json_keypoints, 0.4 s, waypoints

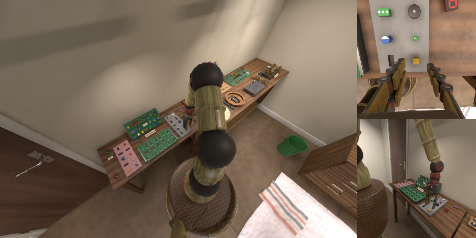R 419 -286 81, 0 0 -100, -1 -100 0, 42. Base. Camera 33 141 959, 45 -38 -81, -64 -77 0
{"arm": {"points": [419.5, -285.6, 200.6, 419.5, -254.5, 80.6, 419.1, -316.8, 80.7]}, "base": [0.0, 0.0, 0.000]}

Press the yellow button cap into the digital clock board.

{"arm": {"points": [419.7, -284.1, 158.1, 420.1, -260.4, 38.0, 419.8, -308.7, 38.2]}, "base": [0.0, -0.1, 0.000]}
